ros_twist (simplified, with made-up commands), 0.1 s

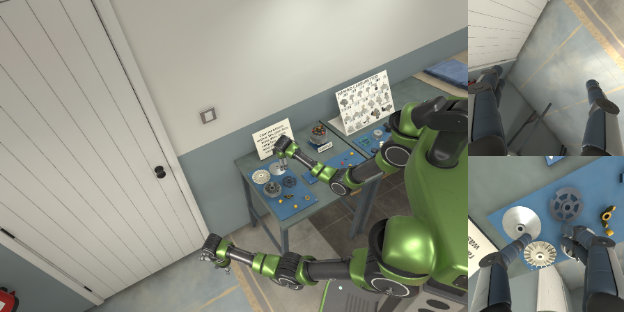R 614 -437 938, -2 1 -100, -55 83 2, 46, tips 0 -32 146, 12 31 147, -12 31 147. L 727 220 878, 48 0 -88, -88 0 -48, 126, tips 0 75 145, 12 -74 147, -12 -74 147. Base. Camera 211 614 2184, 40 -58 -71, -89 -43 -15

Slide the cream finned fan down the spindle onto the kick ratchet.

right_twist: {linear: {x: 0.201, y: 0.080, z: -0.079}, angular: {x: 0.02, y: 0.00, z: 0.82}}
right_gripper: {position: 0.046}
right_thumb: {thumb_x: 0.000, thumb_y: 0.000, thumb_z: 0.000}
right_index: {index_x: 0.000, index_y: 0.000, index_z: 0.000}
right_middle: {middle_x: 0.000, middle_y: 0.000, middle_z: 0.000}
left_twist: {linear: {x: 0.000, y: 0.000, z: 0.000}, angular: {x: 0.00, y: 0.00, z: 0.00}}
left_gripper: {position: 0.126}
left_thumb: {thumb_x: 0.000, thumb_y: 0.000, thumb_z: 0.000}
left_index: {index_x: 0.000, index_y: 0.000, index_z: 0.000}
left_middle: {middle_x: 0.000, middle_y: 0.000, middle_z: 0.000}
cmd_vel: {linear: {x: 0.000, y: 0.000}, angular: {z: 0.00}}
